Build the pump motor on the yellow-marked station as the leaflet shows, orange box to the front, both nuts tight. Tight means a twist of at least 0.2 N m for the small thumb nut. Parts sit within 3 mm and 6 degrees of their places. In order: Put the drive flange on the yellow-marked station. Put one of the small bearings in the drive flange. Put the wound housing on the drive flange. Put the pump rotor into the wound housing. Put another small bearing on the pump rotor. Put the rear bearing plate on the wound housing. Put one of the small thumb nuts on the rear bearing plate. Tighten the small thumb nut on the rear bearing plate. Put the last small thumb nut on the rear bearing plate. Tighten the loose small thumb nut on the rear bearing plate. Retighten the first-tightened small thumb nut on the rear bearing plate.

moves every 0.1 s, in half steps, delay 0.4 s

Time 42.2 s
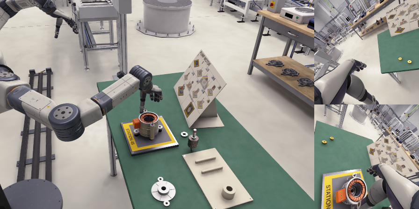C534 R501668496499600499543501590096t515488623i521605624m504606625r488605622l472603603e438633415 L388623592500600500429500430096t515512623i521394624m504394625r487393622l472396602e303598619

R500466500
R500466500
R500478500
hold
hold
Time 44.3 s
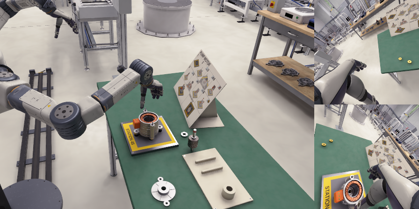C534 R501661496499600499543501590086t515488623i518606624m505571616r488576620l473588609e439633417 L388623592500600500429500430096t515512623i521394624m504394625r487393622l472396602e303598619

R505500498499500497500t500506501i500494501r500500497l501501497
R527506488494504490500t500512501i500488501m500500499
R553512474487508482500t500514501i500488501l500500499
R579518461480512470500t500511497i500492498
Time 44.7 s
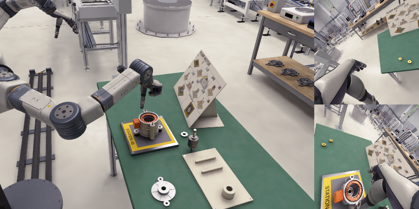C534 R501661496499600499543501590072t515488623i515605624m506544576r490540569l478538562e439633417 L388623592500600500429500430096t515512623i521394624m504394625r487393622l472396602e303598619

R597522453476514464500t500511491i500490489
R609524448475516459500t500512483i500488482
R612526446473516458500t500509486i501490485
R614526447471516457500t501511491i502491493
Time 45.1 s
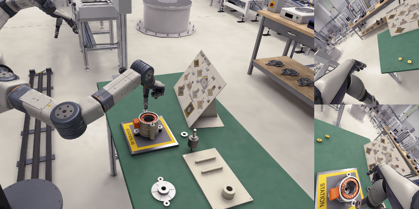C534 R507662493505600495545502589054t515499624i515593626m506543574r490540566l479539560e439633418 L388623592500600500429500430096t515512623i521394624m504394625r487393622l472396602e303598619

R612528446471516457500t501511497i501491499
R606530449473514458500t500503499i500498499e517510532
R593530456476512464500t500508497i501492496m500500497r500500498l501501498
R571530466482510471500t500500499i500498500m499500500r501500500l501500500
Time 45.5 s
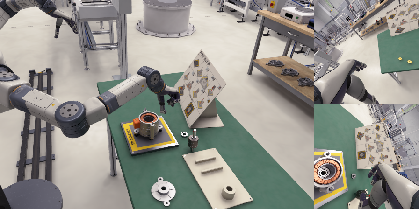C534 R528667483529593477555503584031t516515609i516578609m506543574r490540566l478539560e441635421 L388623592500600500429500430096t515512623i521394624m504394625r487393622l472396602e303598619

R549534477488506480500t501500500m500500501r500500501
R525532489493502487500t500499501i500499501r500500501
R509530496t501508498i502491496m500500498r500500498l500500498
R500518500t500502500i500497499m500501500r500500499l500500499
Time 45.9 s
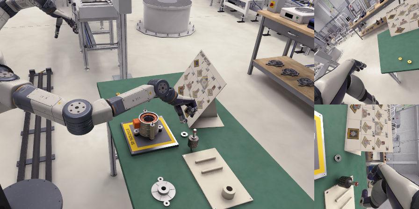C534 R550672472549577458563502577018t516523606i517570606m506543573r490540565l479539559e444637428 L388623592500600500429500430096t515512623i521394624m504394625r487393622l472396602e303598619

Rt500499501i499503502m500500501r500500501l500500501
hold
Rl500500501
Ri500501500
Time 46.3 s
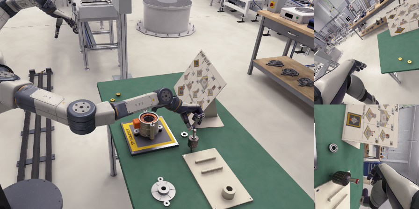C534 R557678469554569453566500575013t517526605i518565606m506543574r490540565l479539559e445640431 L388623592500600500429500430096t515512623i521394624m504394625r487393622l472396602e303598619

hold
hold
R500516500502502501500
R497530501
R497536501
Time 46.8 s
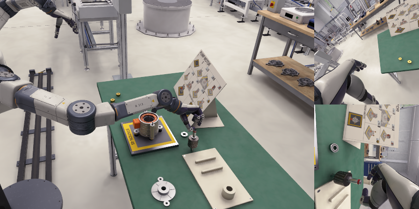C534 R557679469554569453566500576015t517526606i517568608m506543574r490540566l479539560e445640431 L388623592500600500429500430096t515512623i521394624m504394625r487393622l472396602e303598619

R498528499
R500522500
R500514500
R500510500
R500504500
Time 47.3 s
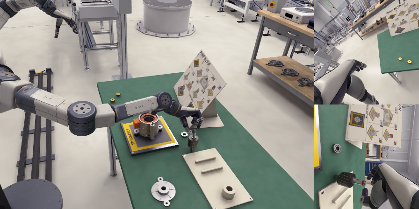C534 R556683469554570453566500575015t517526606i517568608m506543574r490540566l479539560e445641432 L388623592500600500429500430096t515512623i521394624m504394625r487393622l472396602e303598619

hold
hold
hold
Rt501505500i501495500
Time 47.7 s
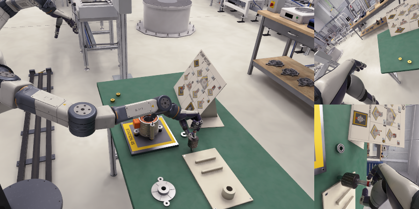C534 R556687469554570453566500575015t517526606i517568608m506543574r490540566l479539560e445643432 L388623592500600500429500430096t515512623i521394624m504394625r487393622l472396602e303598619

hold
Rt500504500i500495500
Rt500502500i500495500
Ri501495500
Rt500502500i501495500
Rt500503500i501495500
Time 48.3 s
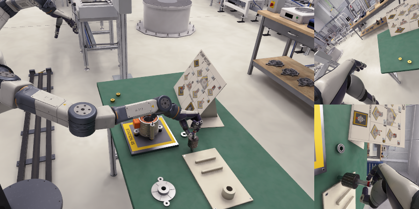C534 R556687469554570453566500575009t518530606i518564608m506543574r490540566l479539560e445643432 L388623592500600500429500430096t515512623i521394624m504394625r487393622l472396602e303598619

Rt500502500i500499500
Rt501506496i501493495m500500498r500500498l500500499
Rt502514492i503486491m500500497r500500497l501500497
Rt502519489i504482488m500500497
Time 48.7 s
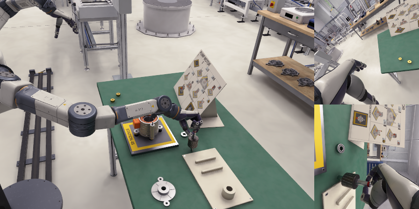C534 R556687469554570453566500575004t518532607i519558609m506543574r490540566l479539560e445643432 L388623592500600500429500430096t515512623i521394624m504394625r487393622l472396602e303598619

Rt502517490m500500497r500500497l501501497
Rt502517491i504483490m500500497r500500497l501500497
Rt501512494i503487493m500500497r500500497l500500498
Rt500507497i502491496m500500497r500500497l500500498
Rm500500497r500500497l500500498
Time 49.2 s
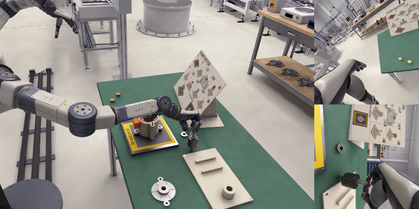C534 R556687469554570453566500575001t518534605i519557607m506543572r490540564l479539557e445643432 L388623592500600500429500430096t515512623i521394624m504394625r487393622l472396602e303598619

Rm500500497l500501498
Rt500508496m500500497r499501498l500501498
R500494500
R500486500m500501498r500501499l500501499
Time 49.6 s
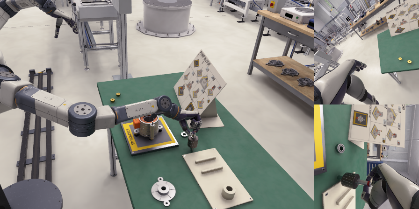C534 R556687469554570453566500575001t518534606i518557608m507543568r491540560l479539555e445643432 L388623592500600500429500430096t515512623i521394624m504394625r487393622l472396602e303598619

R500476500
R497466501t500510495i501488493m500501499r500501499l500501499
R491456504502502501500t500512493i502486491
R484450507505502503500t500514492i503485490r499501499
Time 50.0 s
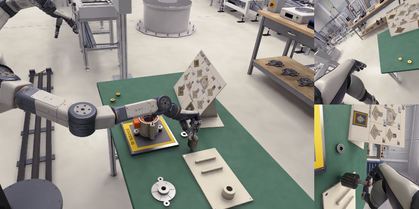C534 R556687469554570453566500575002t518534606i519557608m507544564r490541557l479540552e445643432 L388623592500600500429500430096t515512623i521394624m504394625r487393622l472396602e303598619

R473450512508502507500t501516491i504484489r500502499
R463450518512504511500t501518489i504482487
R450448525517508514500t501519489
R440446531522508519500i504482487
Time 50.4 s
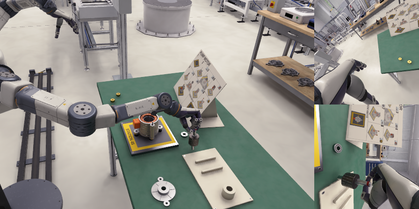C534 R556682469553570453567500575002t519534606i518557608m507545563r490542557l478541551e445641431 L388623592500600500429500430096t515512623i521394624m504394625r487393622l472396602e303598619

R428444535523510520500
R425444536524510523500e491478479
R422446537526510523500e492478482
R422446537528510524500
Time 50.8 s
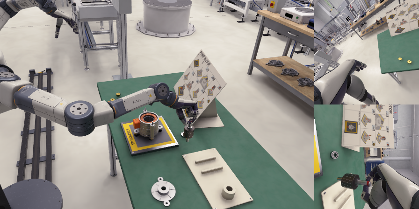C534 R550673472547577457569499573002t519534606i519557608m507545563r490543556l478542551e444638428 L388623592500600500429500430096t515512623i521394624m504394625r487393622l472396602e303598619

R422446537528510524500
R422446537528512524500
R424446538528510524500
R427450537526510523500
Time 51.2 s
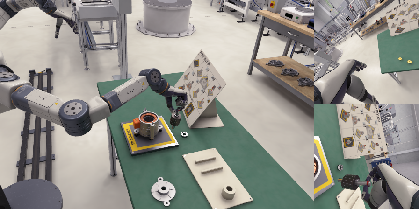C534 R535664480533589468574497568002t518534606i519557608m507545563r490543556l478542551e442634423 L388623592500600500429500430096t515512623i521394624m504394625r487393622l472396602e303598619

R432460531522508522500t503515491i503487492
R442480527519508520500
R454496520515506518500t500500503i500501503m500499512r500497510l501498509
R464506519513506514500t500502502i500501502
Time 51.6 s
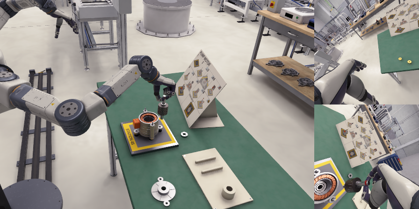C534 R519654488517597483579497562000t518540604i520550604m507545563r490543556l478542551e441632421 L388623592500600500429500430096t515512623i521394624m504394625r487393622l472396602e303598619

R478516511t500503502
R490514506t501507496i501493496m500500501r500500501l500500501
R497508501502500501500t502513491i502487491m500500497r500500497l500500497
Rt502508494i502491494l501500497
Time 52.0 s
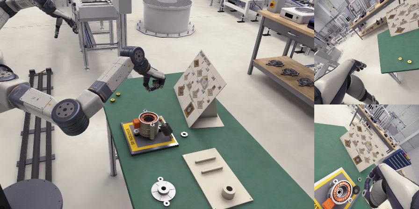C534 R506649494504600496582499557000t518540605i520550606m507544566r490542558l479541553e440631419 L388623592500600500429500430096t515512623i521394624m504394625r487393622l472396602e303598619

Rt501503498i501497498m500500497r500500497
Rt501500499i501499499m500500497r500500497l501500498
Rm500500497l500500498
Rm500500497r499501498e503514506 Le500500500
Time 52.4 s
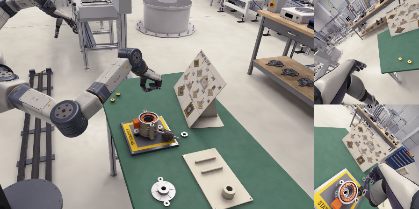C534 R503651495500600500583500555000t517541606i520551607m507543573r490540564l479539558e439632418 L388623592500600500429500430096t515512623i521394624m504394625r487393622l472396602e303598619

Rl499501499e502526508
Re505530512
Rm500500501r500501500e505526512
Rr500500501e506528515
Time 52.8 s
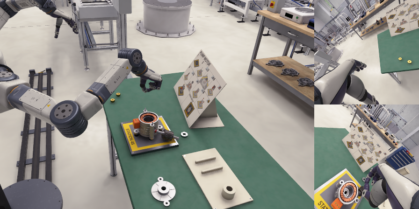C534 R503651495500600500583500555000t517540606i520551607m507544569r491540560l479540555e439632418 L388623592500600500429500430096t515512623i521394624m504394625r487393622l472396602e303598619

Rr500500501e506530517
Rl501500501e506540522
Re508542527
Re508544532
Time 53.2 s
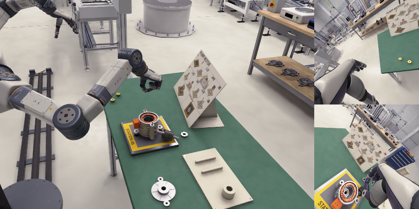C534 R503651495500600500583500556000t517539606i520551607m507544567r490541559l478540554e440637420 L388623592500600500429500430096t515512623i521394624m504394625r487393622l472396602e303598619

Re507544536
Re507546541
Re505548541
R503512490506494497500t500499499i500502500m500500501r500500501e491544511
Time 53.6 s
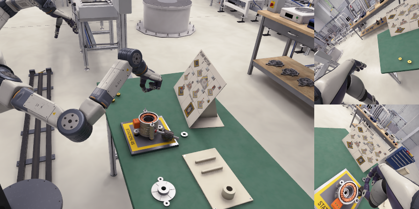C534 R503651495500600500583500556000t517539606i520551607m507544568r490541560l479540555e441644424 L388623592500600500429500430096t515512623i521394624m504394625r487393622l472396602e303598619

R507524479517484491500t500493501i499509501m500500504r500500502l500499502e473542474
R513540464528474486500t500488502i498515501m500500505l501498503e456560455
R516548454536468484500t500488501i498514501m500500505r500500502l500499504e444578460
R520558447543464480500i498508500r500500502l500500502
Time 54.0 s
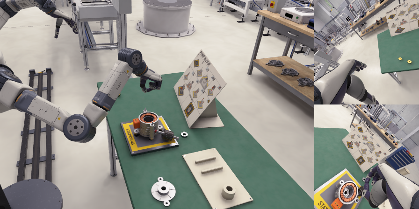C534 R503651495500600501583499555000t517539606i520551607m507544568r490541561l479540555e442653431 L388623592500600500429500430096t515512623i521394624m504394625r487393622l472396602e303598619

R522560444544464479500t500497499r500500502l500500501
R523564442544462479500t500500499r500500502
R525566443545462477500t500501500i500499500
R526570446547460478500r500499501
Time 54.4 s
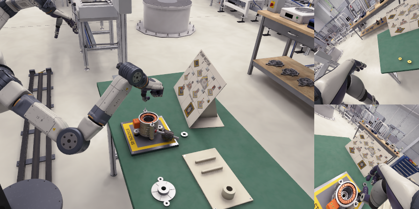C534 R506658490507598518573483567011t517529607i518565608m507543573r490541563l479539558e435665425 L388623592500600500429500430096t515512623i521394624m504394625r487393622l472396602e303598619

R526576453544462479500
R523582476535470483500
R514584503523480488500
R507574520
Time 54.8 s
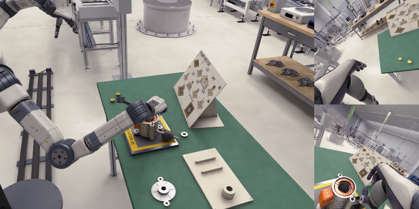C534 R510670480511586550550452572014t517526606i517568608m507543575r490541565l479539559e426680426 L388623592500600500429500430096t515512623i521394624m504394625r487393622l472396602e303598619

R504556525
R503540520498500499500
R500532516
R501518510
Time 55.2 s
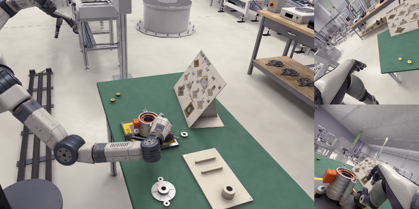C534 R515685475507569572528429565013t517527607i517567608m507543575r490540566l479539559e429681434 L388623592500600500429500430096t515512623i521394624m504394625r487393622l472396602e303598619

hold
hold
hold
hold
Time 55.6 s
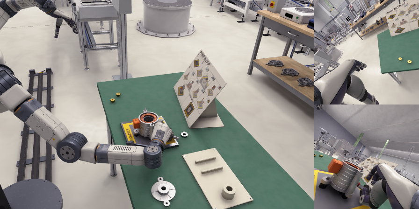C534 R515694480507568573526428565013t517527607i517567608m507543575r490540566l479539559e429683438 L388623592500600500429500430096t515512623i521394624m504394625r487393622l472396602e303598619

R501510510
R504520523
R505526528
R503522524
R502516517
